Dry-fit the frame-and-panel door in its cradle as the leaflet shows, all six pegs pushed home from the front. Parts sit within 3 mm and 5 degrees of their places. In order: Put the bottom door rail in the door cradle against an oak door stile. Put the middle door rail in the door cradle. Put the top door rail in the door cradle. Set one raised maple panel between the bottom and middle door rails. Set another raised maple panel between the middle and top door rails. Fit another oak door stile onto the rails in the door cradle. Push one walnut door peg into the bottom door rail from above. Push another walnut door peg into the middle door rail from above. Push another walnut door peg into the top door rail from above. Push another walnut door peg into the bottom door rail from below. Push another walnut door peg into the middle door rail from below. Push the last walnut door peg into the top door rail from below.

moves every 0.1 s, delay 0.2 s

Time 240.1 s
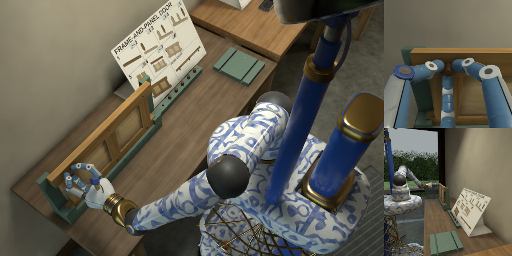C555 R417749385418500558550549571021t500481646i516509646m485509646e527693345

Ri501501500
hold
hold
R508501491
R517500486499500500500
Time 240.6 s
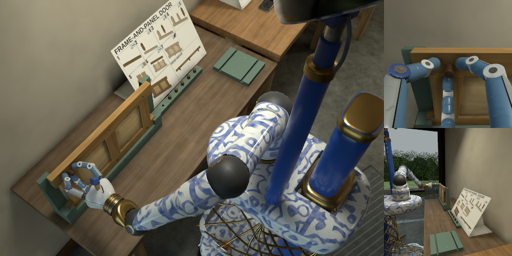C555 R417749385418500558550549571028t500478646i519511646m481511647e527693345

R519494491494501497500
R516486501489502494500
R515475516486502492500e507443530
R516468528485503492500
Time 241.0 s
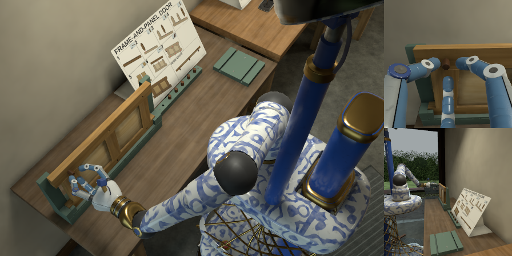C555 R424746383419508558553553566029t500478646i519511646m481511647e533683346

R516467536485504492500
R514470541486505493500
R511475545487506494500
R509480548488508495500
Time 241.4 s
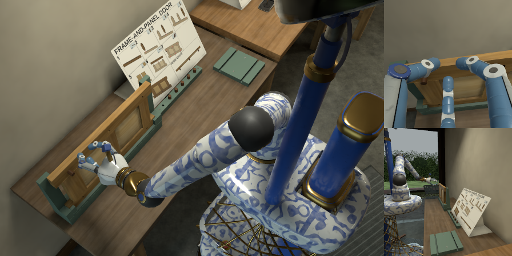C555 R432733398424529558562559552028t500478646i519511646m481511647e539659363

R507484550489510496500
R506488550491510497500e494481540
R506490547492510498500e494486533
R507491542493509498500
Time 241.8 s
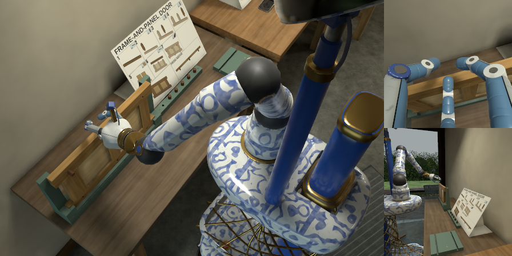C555 R435726420433544560571562533029t500478646i519511646m481511647e542647380

R506493532495508499500
R504496522497506499500
R502499510
R500500501499501500500
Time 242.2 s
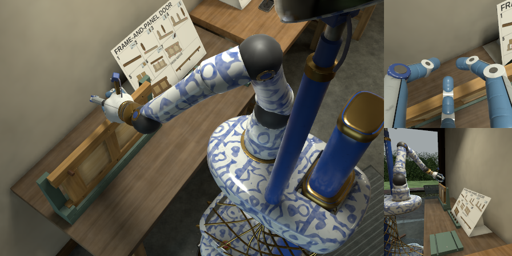C555 R438723435441550563575563520029t500478646i519511646m481511647e543643389

hold
hold
B499500500
B493496500
B481491501
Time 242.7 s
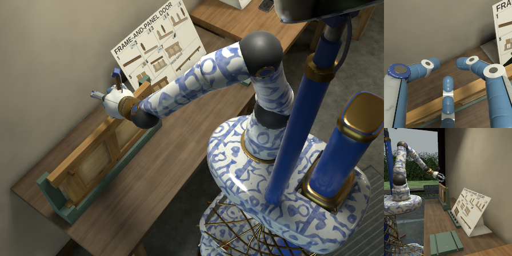C555 R438723436441551563575563519029t500478646i519511646m481511647e543643390

B467485501
B458480501
B456478499
B460479497
